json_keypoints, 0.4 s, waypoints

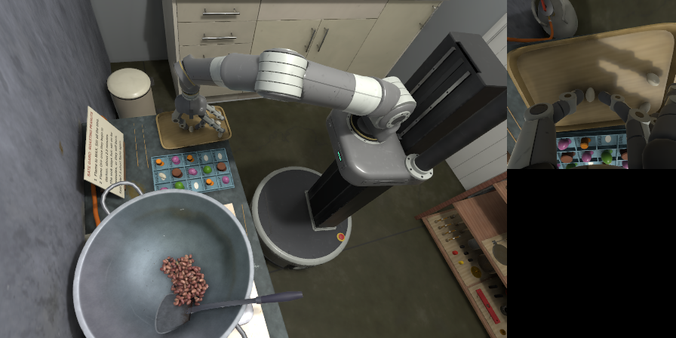R 621 -203 24, -1 0 -100, -100 -1 1, 25, tips 0 -26 176, 30 125 157, 0 23 178, -30 121 160. Base. Camera 615 505 950, -21 -47 -86, -98 11 18
{"arm": {"points": [622.2, -203.6, 143.6, 644.0, -203.0, 23.5, 598.9, -203.6, 23.8], "thumb": [0.0, -25.9, 175.6], "index": [30.3, 124.8, 156.7], "middle": [0.0, 22.5, 177.7], "ring": [-30.3, 121.1, 160.2]}, "base": [0.0, 0.0, 0.000]}

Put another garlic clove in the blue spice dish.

{"arm": {"points": [622.1, -203.4, 140.5, 638.4, -203.1, 20.4, 604.6, -203.5, 20.6], "thumb": [0.0, -19.9, 175.6], "index": [30.3, 124.9, 156.6], "middle": [0.0, 16.2, 177.8], "ring": [-30.3, 125.0, 156.7]}}
